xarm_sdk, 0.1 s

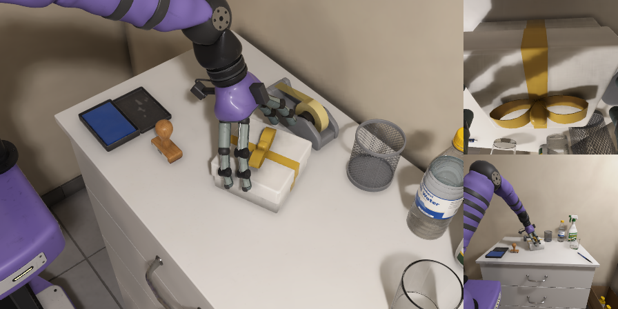R 309 504 63, 38 15 -91, -36 93 0, 126, tips 18 -82 142, 18 82 141, -18 82 142, -18 -83 142. Camera 747 87 739, -51 41 -75, 63 78 0
arm.set_servo_cartesian([308.6, 503.9, 62.9, 179.7, 23.9, -159.2])
arm.set_gripper_position(850)
arm.move_thumb(18.0, -82.3, 141.9)
arm.move_index(18.4, 81.6, 141.4)
arm.move_middle(-18.4, 81.9, 141.7)
arm.move_ring(-18.4, -82.5, 142.1)

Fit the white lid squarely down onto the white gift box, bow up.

arm.set_servo_cartesian([304.6, 502.2, 88.5, 179.8, 23.9, -159.2])
arm.move_thumb(18.0, -82.8, 141.2)
arm.move_index(18.4, 81.7, 141.3)
arm.move_middle(-18.4, 82.0, 141.6)
arm.move_ring(-18.4, -82.6, 142.0)
